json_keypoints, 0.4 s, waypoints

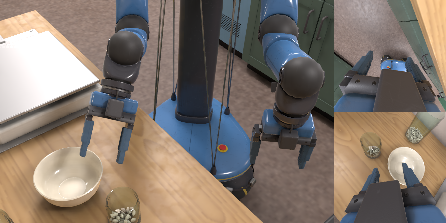R 760 -153 947, 71 -11 -70, 17 -93 33, 67. L 682 215 903, 0 0 -100, 0 -100 0, 94. Camera 1276 45 1557, -73 -9 -67, -13 99 1
{"right": {"points": [674.5, -139.7, 1030.6, 752.2, -113.2, 933.0, 767.2, -193.8, 961.5]}, "left": {"points": [682.4, 215.5, 1022.5, 682.3, 158.5, 902.5, 682.3, 272.5, 902.5]}}

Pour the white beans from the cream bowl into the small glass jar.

{"right": {"points": [657.2, -136.8, 1100.8, 732.3, -97.7, 998.5, 751.8, -203.5, 1035.7]}, "left": {"points": [682.4, 215.3, 1022.6, 682.3, 158.4, 902.6, 682.3, 272.4, 902.7]}}
